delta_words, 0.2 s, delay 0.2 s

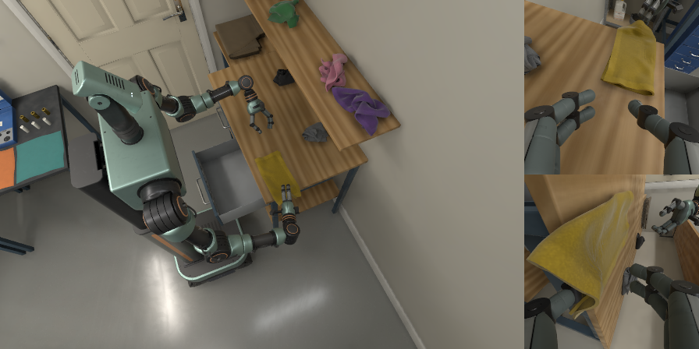R 33 1305 548, -3 33 94, -12 -94 32, 48, tips 0 -35 146, 12 31 147, -12 30 147. L -66 1239 863, 35 68 -64, -81 -12 -57, 40, tips 0 29 145, 12 -28 146, -12 -28 146. Base. Camera 2148, -6 90 44, 100 6 0

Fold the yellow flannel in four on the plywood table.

R down 5 close 16t500508500i500491500m500492500 L right 0 open 1t500500500i500500500m500500500 B500500500
